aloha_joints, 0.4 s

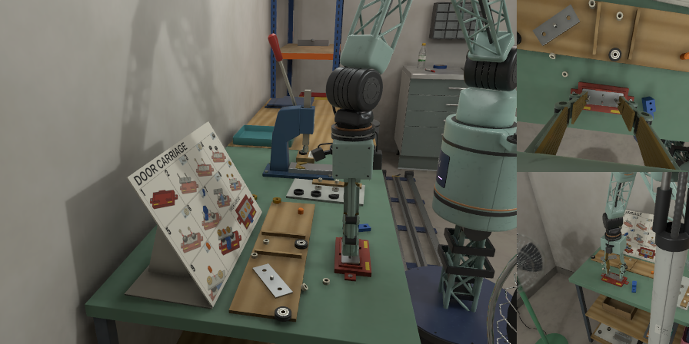R joints -54 46 106 5 30 50, 463 614 858, -5 0 -100, -1 -100 0, 79. Torso joints 146. Base. Camera 505 1465 1338, 19 -91 -36, -98 -20 -1
[-0.936, 0.808, 1.847, 0.088, 0.516, 0.866, 0.45, 0.146, 0.000, 0.000, 0.000]

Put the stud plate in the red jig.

[-0.946, 0.805, 1.859, 0.051, 0.495, 0.907, 0.40, 0.146, 0.000, 0.000, 0.000]
